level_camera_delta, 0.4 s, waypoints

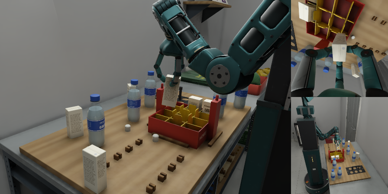R 92 198 772, -7 99 11, -70 3 -71, 28, tips 0 -23 152, 22 13 152, -15 9 149. Base. Camera 434, 1 32 95, 100 -3 0

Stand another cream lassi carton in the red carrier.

R558506632497537499485t501533480i461472466m524487485 B500500500
